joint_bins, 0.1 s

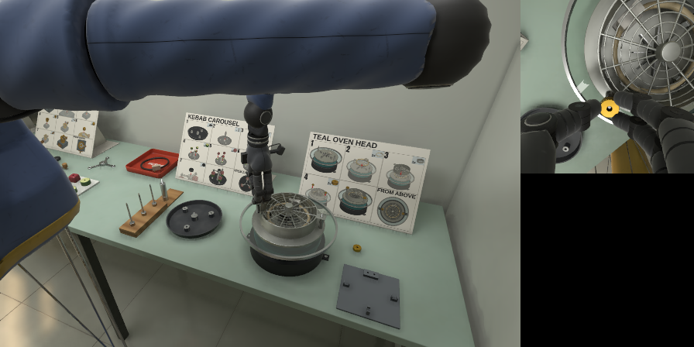R joints 100 69 -118 127 -73 -8 -76, 536 -416 187, -1 1 -100, -74 -67 0, 14, tips 0 -19 176, 15 18 177, -15 17 177. Torso joints 909. Base. Camera -155 -699 725, 79 31 -53, 37 -93 0

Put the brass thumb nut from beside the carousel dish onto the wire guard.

126 128 131 128 126 128 165 0 128 128 128 128 128 128 128 128 128 127 128 128 128
